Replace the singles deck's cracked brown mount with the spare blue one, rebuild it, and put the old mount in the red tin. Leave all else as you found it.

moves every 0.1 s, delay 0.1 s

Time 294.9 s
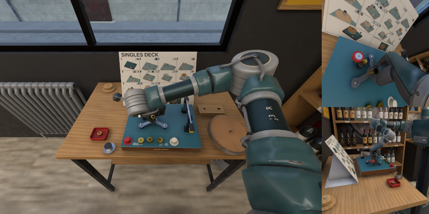C545 R489614343502600500543499590006t516532624i515561626m507545563r490543556l478542551e558545322

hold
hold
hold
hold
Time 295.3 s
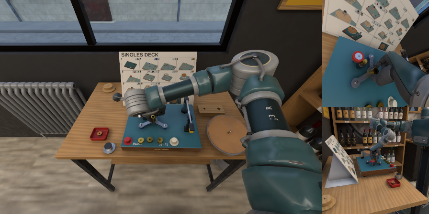C545 R489614343502600500543499590006t516532624i515561626m507545563r490543556l478542551e558545322

R499499499
hold
hold
hold
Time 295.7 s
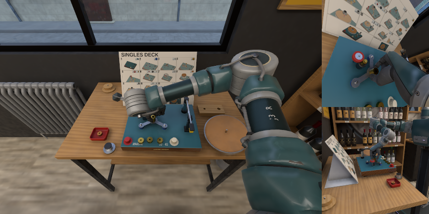C545 R489614343502600500543499590006t515532624i515561626m507545563r490543556l478542551e557545322

hold
hold
hold
hold
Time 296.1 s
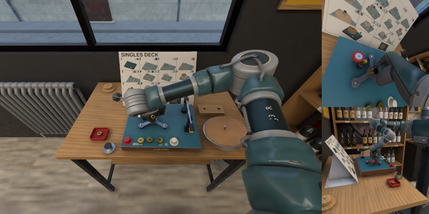C545 R489614343502600500543499590006t515532624i515561626m507545563r490543556l478542551e557545322

Rt500513496i502487496
Rt500506499i501494499
Rt500499500i500501500
Rt500499500i500501500
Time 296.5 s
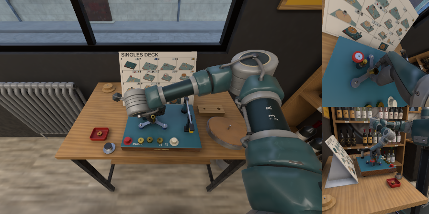C545 R489614343502600500543499590007t515531624i515562626m507545563r490543556l478542551e557545322

Rt500499500i500502500
Rt500498500i500502500
Rt500496500i499505500m500500501
Rt500490500i500510499m500500502r500499502l500499501
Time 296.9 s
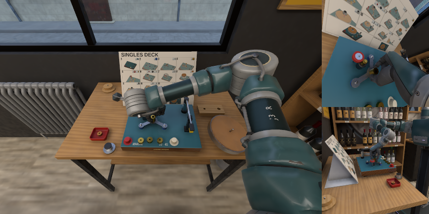C545 R489614343502600500543499590011t515529624i515565626m507545563r490543556l478542551e557545322

Rt500490500i500510499m499499507r500498506l501498505
Rt500493500m499500506r500498504l501499504
Rm500500506r500498506l501499503
Rm500499505r500499505l500499505
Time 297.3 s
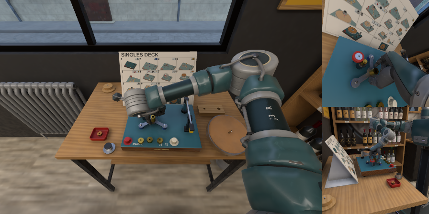C545 R489614343502600500543499590026t515519624i515575625m506544569r490541560l479540555e557545322

Rm500499504r500499505l500499504
Rr500500502l500500503
Rr500500501
R500497498
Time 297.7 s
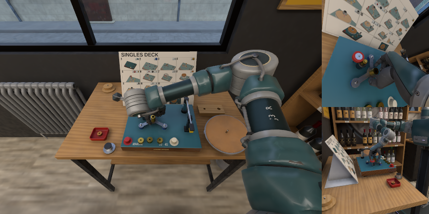C545 R489614343502600500543499590026t515518624i515576625m506543574r490540565l478539559e557545322

R500493498
R499489499
R499486499
R498483497
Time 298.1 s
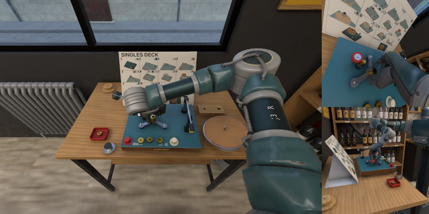C545 R489611343502600500543499590026t515518624i515576625m506543574r490540566l478539559e558543322

R496481492500499500500
R491487482
R485498471500499501500
R481508464500499501500e475492503
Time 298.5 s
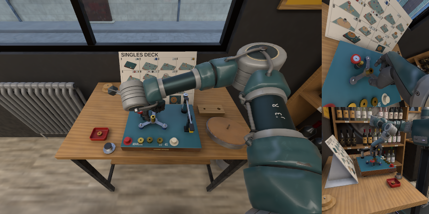C545 R487605337501600501542499591026t515518624i515576625m506543574r490540566l478539559e555540322

R480512462500498501500e470491503
R482512464e469490502
R486513469499499500500e472493501
R489512477e478498501
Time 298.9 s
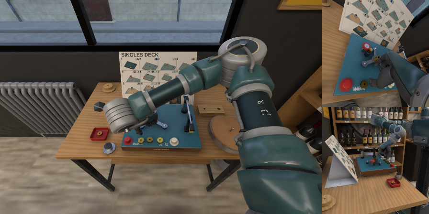C545 R479610323500600501540499592026t515518624i515576625m506543574r490540566l478539559e542536323

R492511485e487504502
R496507491e493504501
hold
hold
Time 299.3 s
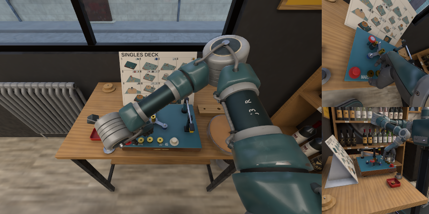C545 R477614317500600500540500592026t515518624i515576625m506543574r490540566l478539559e538537323

hold
R499500499
hold
hold
